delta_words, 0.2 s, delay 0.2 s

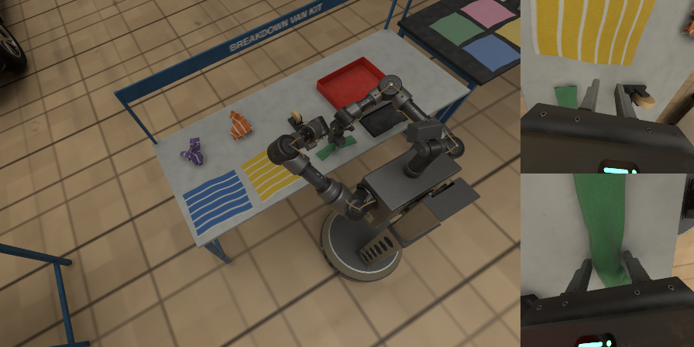R 304 1387 859, 0 100 1, 49 1 -87, 57. L 113 1261 805, -19 93 32, -46 -37 81, 28. Base. Camera 1407, -8 89 45, 100 9 0

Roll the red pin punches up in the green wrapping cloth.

R up 27 tipaway 0 L right 0 B500500500
